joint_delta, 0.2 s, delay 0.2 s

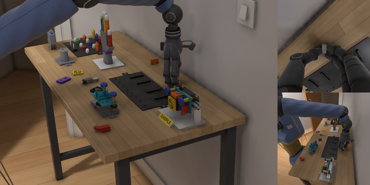R joints 121 12 -127 78 -67 35 -86, 902 -55 24, 0 0 -100, -50 -86 0, 9, tips 0 -16 176, 15 16 178, -15 14 178. Torso joints 404. Base. Camera 450 -1667 759, 17 89 -42, 98 -21 -5

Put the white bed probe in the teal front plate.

R516497501492487517490491t500505498i500495498m500495498 B500500500
